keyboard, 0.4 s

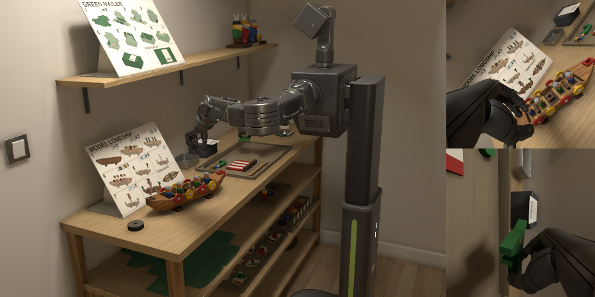R 90 641 2183, 8 72 69, -99 0 11, 9, tips 13 24 104, 13 55 105, 5 37 54, -8 34 49, -18 34 44. L -106 480 1488, 0 100 0, 70 0 -71, 19, tips 13 -24 104, 20 -55 105, 5 -55 106, -8 -33 55, -18 -33 50. Base. Camera 1574, -1 30 95, 100 4 0

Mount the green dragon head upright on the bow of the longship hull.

R> a29 r19 s108 k17 q1 l6 x9 ring -1 1 -1
